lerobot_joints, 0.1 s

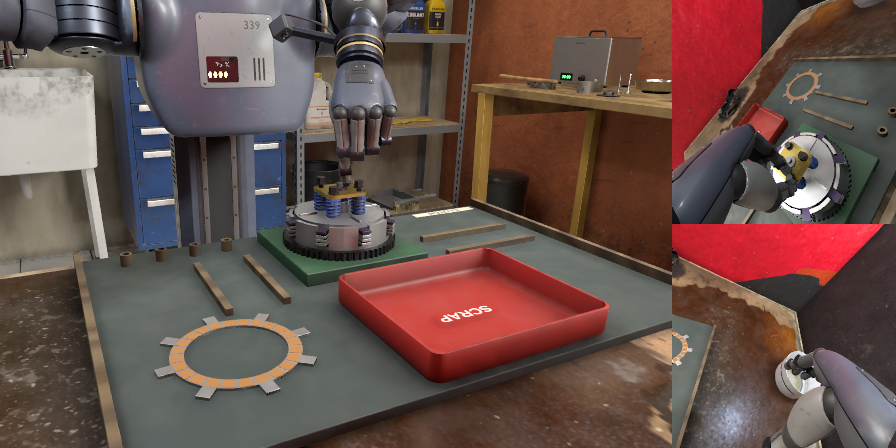R joints 107 70 -69 118 -103 106 -117, 461 -345 297, 0 0 -100, 92 -39 0, 96, tips 15 -12 123, 21 106 124, 4 106 125, -13 107 122, -28 104 102. L joints 132 27 -131 133 62 -46 95, 429 57 107, -1 -1 -100, -93 38 1, 0, tips 16 -37 124, 16 -56 125, 6 -45 63, -10 -43 56, -22 -41 51. Torso joints 529. Camera 1061 -232 268, -87 38 -31, 40 92 2
{"right_j1.pos": 107.3, "right_j2.pos": 70.2, "right_j3.pos": -69.4, "right_j4.pos": 118.0, "right_j5.pos": -102.9, "right_j6.pos": 106.0, "right_j7.pos": -116.8, "right_grip.pos": 100, "right_thumb_x.pos": 15.0, "right_thumb_y.pos": -12.0, "right_thumb_z.pos": 123.1, "right_index_x.pos": 21.1, "right_index_y.pos": 105.6, "right_index_z.pos": 124.2, "right_middle_x.pos": 4.0, "right_middle_y.pos": 106.3, "right_middle_z.pos": 125.3, "right_ring_x.pos": -12.5, "right_ring_y.pos": 106.7, "right_ring_z.pos": 121.6, "right_little_x.pos": -28.1, "right_little_y.pos": 104.4, "right_little_z.pos": 102.2, "left_j1.pos": 132.2, "left_j2.pos": 27.1, "left_j3.pos": -131.1, "left_j4.pos": 132.8, "left_j5.pos": 61.6, "left_j6.pos": -45.7, "left_j7.pos": 95.4, "left_grip.pos": 0, "left_thumb_x.pos": 15.5, "left_thumb_y.pos": -36.7, "left_thumb_z.pos": 124.3, "left_index_x.pos": 16.2, "left_index_y.pos": -56.3, "left_index_z.pos": 125.4, "left_middle_x.pos": 6.5, "left_middle_y.pos": -45.4, "left_middle_z.pos": 62.9, "left_ring_x.pos": -9.9, "left_ring_y.pos": -43.0, "left_ring_z.pos": 55.8, "left_little_x.pos": -21.6, "left_little_y.pos": -41.5, "left_little_z.pos": 50.6, "t1.pos": 529.2}

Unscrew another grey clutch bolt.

{"right_j1.pos": 107.3, "right_j2.pos": 70.1, "right_j3.pos": -69.4, "right_j4.pos": 117.9, "right_j5.pos": -102.9, "right_j6.pos": 105.9, "right_j7.pos": -116.9, "right_grip.pos": 100, "right_thumb_x.pos": 14.9, "right_thumb_y.pos": -12.0, "right_thumb_z.pos": 123.1, "right_index_x.pos": 21.1, "right_index_y.pos": 105.6, "right_index_z.pos": 124.2, "right_middle_x.pos": 3.9, "right_middle_y.pos": 106.3, "right_middle_z.pos": 125.3, "right_ring_x.pos": -12.6, "right_ring_y.pos": 106.7, "right_ring_z.pos": 121.6, "right_little_x.pos": -28.2, "right_little_y.pos": 104.3, "right_little_z.pos": 102.2, "left_j1.pos": 131.0, "left_j2.pos": 18.0, "left_j3.pos": -126.7, "left_j4.pos": 131.0, "left_j5.pos": 69.2, "left_j6.pos": -63.1, "left_j7.pos": 120.0, "left_grip.pos": 0, "left_thumb_x.pos": 18.0, "left_thumb_y.pos": -50.5, "left_thumb_z.pos": 119.7, "left_index_x.pos": 18.1, "left_index_y.pos": -43.5, "left_index_z.pos": 120.1, "left_middle_x.pos": 6.4, "left_middle_y.pos": -44.9, "left_middle_z.pos": 63.0, "left_ring_x.pos": -10.2, "left_ring_y.pos": -42.4, "left_ring_z.pos": 56.0, "left_little_x.pos": -21.0, "left_little_y.pos": -41.0, "left_little_z.pos": 51.5, "t1.pos": 529.6}
